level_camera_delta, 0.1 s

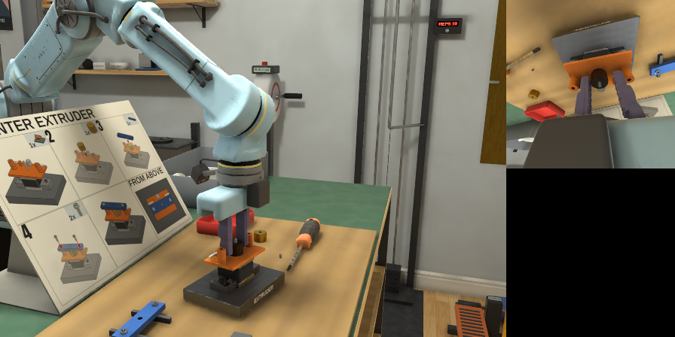R -19 269 674, 0 100 0, -53 0 -85, 30. Base. Camera 361, 0 23 97, 100 0 0

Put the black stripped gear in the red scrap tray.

R500500500500500500470 B500500500
